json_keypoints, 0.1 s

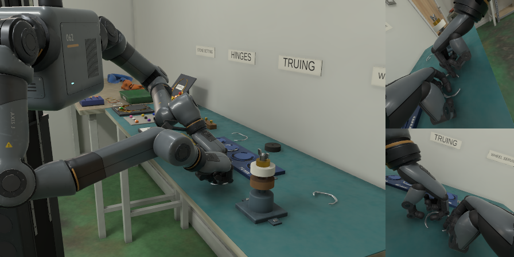R 487 4 11, 2 44 -90, 86 45 24, 0, tips 23 44 81, 23 46 123, 6 44 75, -13 40 67. L 462 64 -1, 1 0 -100, -89 45 -1, 4, tips 17 -31 107, 25 -61 109, 6 -44 74, -13 -40 67. Camera 583 -932 433, -16 95 -27, 99 17 -1
{"right": {"points": [484.9, -48.8, 119.5, 478.8, -1.0, 9.1, 496.0, 8.0, 13.9], "thumb": [23.3, 44.1, 80.6], "index": [23.4, 45.7, 123.2], "middle": [5.6, 43.8, 75.1], "ring": [-13.1, 40.0, 66.7]}, "left": {"points": [461.0, 63.8, 118.8, 451.1, 69.3, -1.3, 473.0, 58.2, -1.1], "thumb": [17.3, -31.4, 107.3], "index": [25.2, -60.8, 108.8], "middle": [5.6, -44.1, 74.4], "ring": [-13.1, -40.2, 67.1]}}

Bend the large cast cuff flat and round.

{"right": {"points": [484.4, -47.0, 108.8, 477.0, -0.2, -1.9, 494.3, 8.9, 2.6], "thumb": [23.5, 44.0, 79.9], "index": [23.5, 46.8, 124.0], "middle": [5.6, 43.8, 75.0], "ring": [-13.0, 40.5, 66.3]}, "left": {"points": [461.6, 63.9, 114.9, 451.6, 69.1, -5.2, 472.6, 58.4, -5.1], "thumb": [17.4, -31.0, 107.3], "index": [25.2, -57.8, 106.8], "middle": [5.6, -44.1, 74.5], "ring": [-13.1, -40.2, 66.1]}}
